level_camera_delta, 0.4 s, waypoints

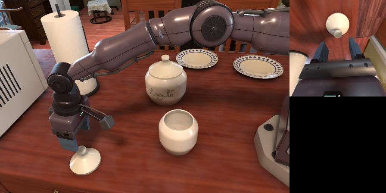R -209 400 367, -13 99 3, -21 0 -98, 60. Camera 514, -4 61 79, 100 7 0

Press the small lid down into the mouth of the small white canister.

R496516499499499501500
